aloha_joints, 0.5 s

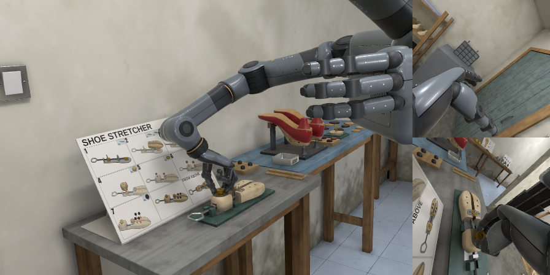R joints 71 45 -86 67 -77 103 21, 490 -175 73, 0 -1 -100, -96 -26 0, 16, tips 14 32 123, 25 63 124, 6 65 124, -14 43 56. L joints 131 20 108 144 -45 -112 -36, 376 424 430, 88 -48 -5, -48 -88 1, 96, tips 17 13 122, 29 -106 123, 6 -107 125, -18 -107 121. Torso joints 693. Base. Camera 532 894 465, -1 -98 -22, -100 3 -6
[2.292, 0.352, 1.886, 2.509, -0.788, -1.952, -0.623, 1.00, 0.017, 0.013, 0.122, 0.029, -0.106, 0.123, 0.006, -0.107, 0.125, -0.018, -0.107, 0.121, 1.240, 0.778, -1.499, 1.175, -1.346, 1.806, 0.358, 0.17, 0.014, 0.032, 0.123, 0.025, 0.063, 0.124, 0.006, 0.065, 0.124, -0.014, 0.043, 0.056, 0.693, 0.000, 0.000, 0.000]

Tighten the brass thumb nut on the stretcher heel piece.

[2.291, 0.355, 1.886, 2.507, -0.788, -1.953, -0.623, 1.00, 0.017, 0.013, 0.122, 0.029, -0.106, 0.124, 0.006, -0.107, 0.125, -0.018, -0.107, 0.121, 1.241, 0.779, -1.497, 1.176, -1.342, 1.805, 0.367, 0.19, 0.015, 0.030, 0.123, 0.025, 0.064, 0.124, 0.006, 0.066, 0.124, -0.013, 0.043, 0.056, 0.693, 0.000, 0.000, 0.000]
